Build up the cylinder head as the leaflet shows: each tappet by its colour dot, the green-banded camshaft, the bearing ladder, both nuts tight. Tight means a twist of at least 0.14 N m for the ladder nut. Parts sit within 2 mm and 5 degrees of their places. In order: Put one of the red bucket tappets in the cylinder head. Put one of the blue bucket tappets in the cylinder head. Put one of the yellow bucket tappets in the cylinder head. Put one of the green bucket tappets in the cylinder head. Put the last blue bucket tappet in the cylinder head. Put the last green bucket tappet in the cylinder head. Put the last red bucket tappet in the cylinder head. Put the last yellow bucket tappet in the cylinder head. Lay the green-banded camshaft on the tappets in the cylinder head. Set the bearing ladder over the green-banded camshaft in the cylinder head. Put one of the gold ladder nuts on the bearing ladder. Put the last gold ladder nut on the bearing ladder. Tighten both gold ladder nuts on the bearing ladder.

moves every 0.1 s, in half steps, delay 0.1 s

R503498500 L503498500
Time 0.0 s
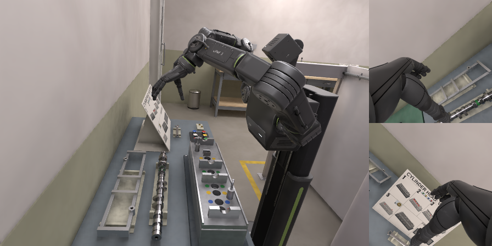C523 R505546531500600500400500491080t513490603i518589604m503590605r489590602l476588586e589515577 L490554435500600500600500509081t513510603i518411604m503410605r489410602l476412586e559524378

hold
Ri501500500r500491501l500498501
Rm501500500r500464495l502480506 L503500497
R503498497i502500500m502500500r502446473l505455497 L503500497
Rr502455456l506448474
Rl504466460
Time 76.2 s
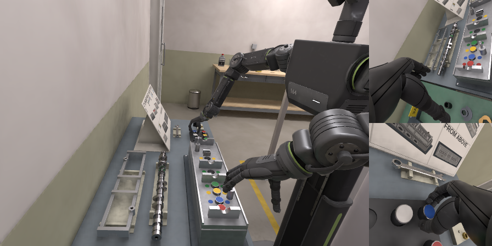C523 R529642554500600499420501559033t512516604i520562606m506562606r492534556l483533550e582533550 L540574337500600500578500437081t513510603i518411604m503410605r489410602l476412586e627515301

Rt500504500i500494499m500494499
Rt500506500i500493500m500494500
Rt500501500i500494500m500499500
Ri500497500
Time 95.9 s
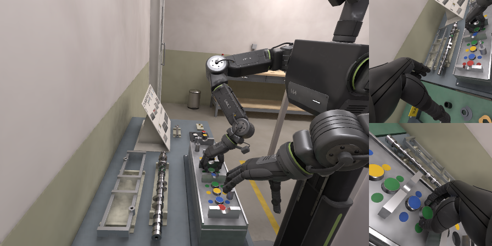C523 R536620423500600500400500497028t513518604i520558606m505559606r492535550l482534545e538534483 L540574337500600500578500437081t513510603i518411604m503410605r489410602l476412586e627515301

Rt500500499
Rt500501500i500501500
R501494501
R500470503
R498438504e489442502
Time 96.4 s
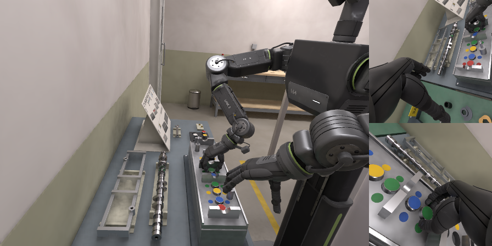C523 R536620423500600500400500497031t513517604i520560606m505561606r492535550l482534545e538534483 L540574337500600500578500437081t513510603i518411604m503410605r489410602l476412586e627515301

R498410513i500502500m500501500r500500502l500500501e486408502
R499398528l500500502e487380506
R498414566e497392544
R497438606r500500502e507414588
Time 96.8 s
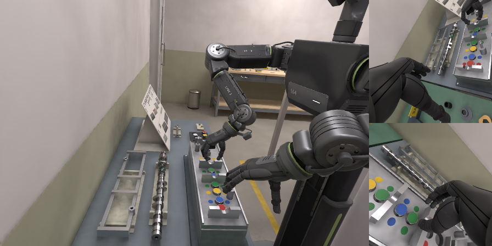C523 R535605426499600499400499497032t513517604i520561606m505562606r492535551l482534547e536521484 L540574337500600500578500437081t513510603i518411604m503410605r489410602l476412586e627515301

R496464639l500500501e522452634
R497482654l500500501
R498490658r500500502l500500501e561494677
R497492657l500500501e593516694
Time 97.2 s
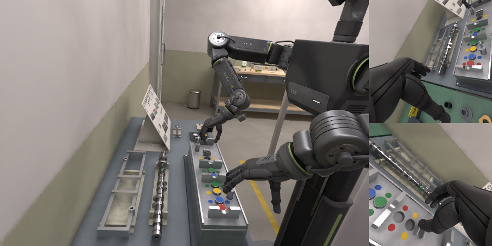C523 R534599448499600499400499497032t513517604i520562606m505562606r492535553l482534548e540510503 L540574337500600500578500437081t513510603i518411604m503410605r489410602l476412586e627515301

R499496656r500499502l501499502e631538706
R500500654e668552693
R504510656500506500500e685556661
R507522656501512501500e684546625
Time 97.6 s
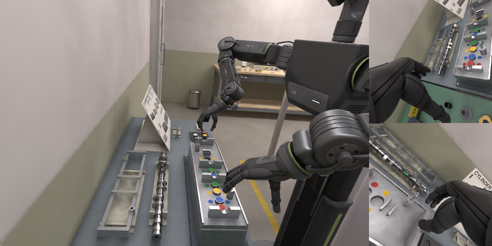C523 R534599474500600499400500497032t513517604i520562606m505562606r492534555l482533550e560515537 L540574337500600500578500437081t513510603i518411604m503410605r489410602l476412586e627515301

R511536655501522501500e660530584
R514548652503530500500e628514551
R516558645503536500500
R518564641501540501500
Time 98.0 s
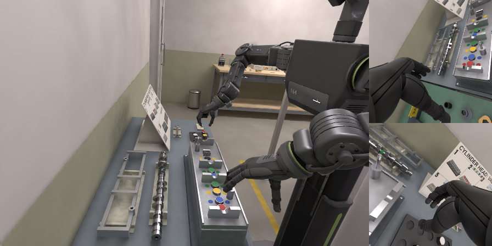C523 R536605500500600499400500510032t513517604i520562606m505562606r492534555l482533550e588521554 L540574337500600500578500437081t513510603i518411604m503410605r489410602l476412586e627515301

R519568640501540501500
R522570640500540500500
R523570638500538500500
R522568637500538500500
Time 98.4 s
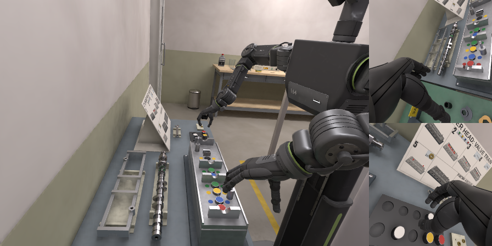C523 R539617524500600499405500533032t513517604i520562606m505562606r492534555l482533550e598520557 L540574337500600500578500437081t513510603i518411604m503410605r489410602l476412586e626515301

R522568634500538500500
R520564628503538500500
R518554608503532500500
R512540581503524500500
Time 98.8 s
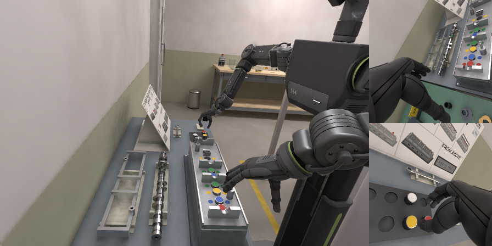C523 R543629547500600499415500552032t513517604i520562606m505562606r492534555l482533550e598521557 L540574337500600500578500437081t513510603i518411604m503410605r489410602l476412586e626515301

R508522547
hold
hold
hold
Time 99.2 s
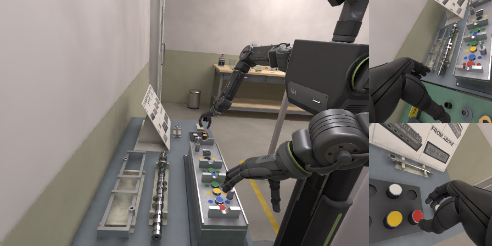C523 R544633555500600500419500559032t513517604i520562606m505562606r492534555l482533550e596523556 L540574337500600500578500437081t513510603i518411604m503410605r489410602l476412586e626515301

R501500499
R501500499
R501512499
R501534499
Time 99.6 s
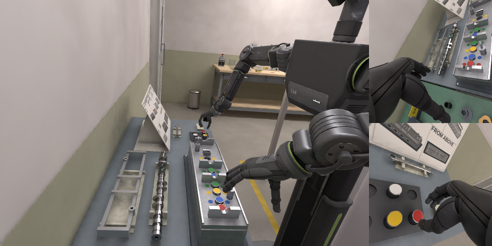C523 R544633555500600500419500559032t513517604i520562606m505562606r492534555l482533550e595523556 L540574337500600500578500437081t513510603i518411604m503410605r489410602l476412586e626515301

R501550499
R501554499e465538483
R501542499
hold
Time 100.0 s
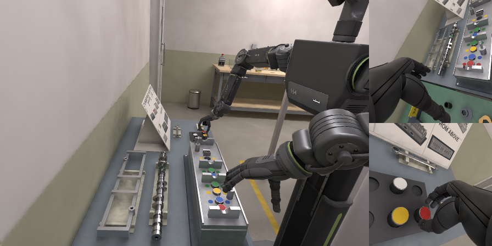C523 R544641555500600500419500559032t513517604i520562606m505562606r492534555l482533550e590527554 L540574337500600500578500437081t513510603i518411604m503410605r489410602l476412586e626515301

hold
R503500500500502500500
hold
hold
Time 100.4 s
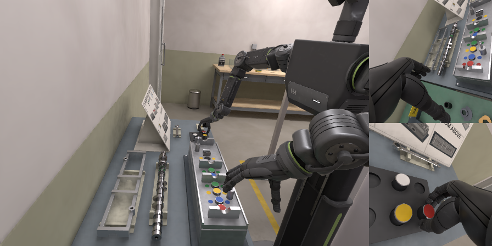C523 R544643555500600500419500559032t513517604i520562606m505562606r492534555l482533550e589530553 L540574337500600500578500437081t513510603i518411604m503410605r489410602l476412586e627515301

Rt500503500i500496500m500496500
Rt500505500i500494500m500494500
Ri500494500
Rt500504500i500493500m500494500
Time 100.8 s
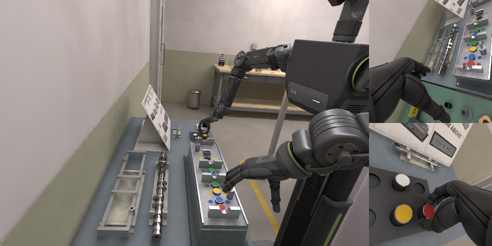C523 R544643555500600500420500560025t513520604i520558606m505558606r492534555l482533550e588530553 L540574337500600500578500437081t513510603i518411604m503410605r489410602l476412586e626515301

Rt500499500i500493499m500499499
Rt500504499i499497499m500497499
R503496500t501508498m500497498r500500498l500500498
R503480500t501507498m500498499
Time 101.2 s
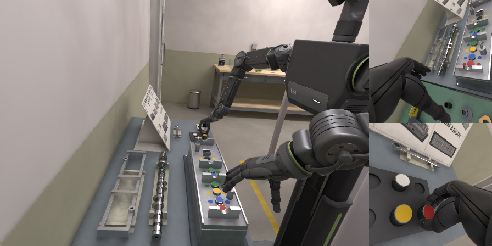C523 R544643555500600500420500560023t513519605i520554606m505556605r492534555l482533550e589530553 L540574337500600500578500437081t513510603i518411604m503410605r489410602l476412586e626515301

R501456499500498500500t500506499r500500497l500500498
R499424487500496500500t500505499l500500498
R496402469499490501500r500500498
R489398432499478501500r499501498
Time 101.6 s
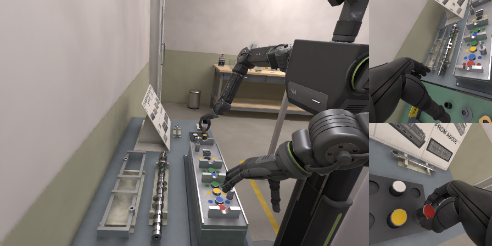C523 R544634554500600500419500559023t513520604i520556606m505556605r492534552l482533547e593525555 L540574337500600500578500437081t513510603i518411604m503410605r489410602l476412586e626515301

R481406396499464501500t500506499i500497499l500501499
R475416374500456500500m500497499l500501499
R472420363500452500500r500501499l500501499
R472422360500452500500
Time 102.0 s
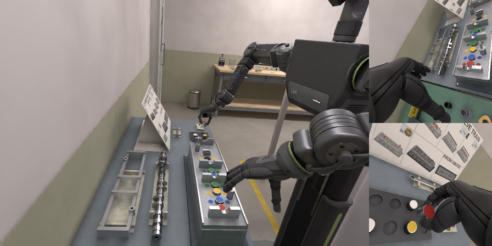C523 R540619537500600500409500541022t513521604i520555605m505556605r491535551l482534546e601519557 L540574337500600500578500437081t513510603i518411604m503410605r489410602l476412586e626514301

R474422361497452500500
R475422360497452500500
R477426359497452500500
R481438352499460496500
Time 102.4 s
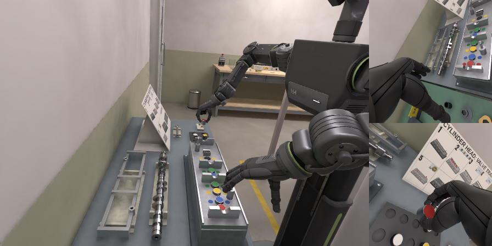C523 R535606513500600500401500515022t513521604i520555605m505556605r492535550l482534546e600518557 L540574337500600500578500437081t513510603i518411604m503410605r489410602l476412586e626515301

R486452348499468493500
R493468344499482487500
R499482341499490484500e366546433
R503492340499496482500
